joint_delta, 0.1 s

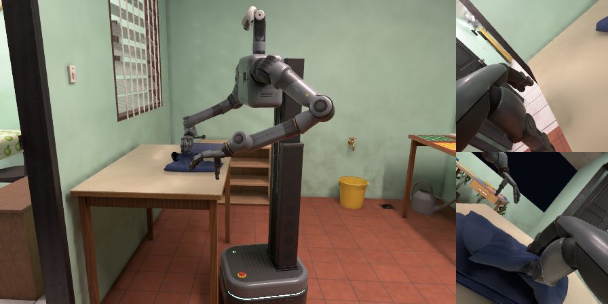R joints -3 55 -20 89 133 -64 -104, 405 -243 69, 13 57 -81, 18 79 58, 4, tips 15 37 122, 24 56 126, 6 59 126, -13 50 122. L joints -46 46 -17 126 -6 -11 31, 349 267 104, 32 -10 -94, -90 30 -33, 96, tips 17 13 122, 29 -105 124, 6 -108 124, -18 -107 121. Torso joints 771. Base. Camera 461 1630 520, -15 -96 -23, -99 16 0

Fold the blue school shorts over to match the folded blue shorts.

R501498502491500493495496t507534483i498476489m500485493r500498499 Lt500500500i501499500m500500500r500501500 B500500500
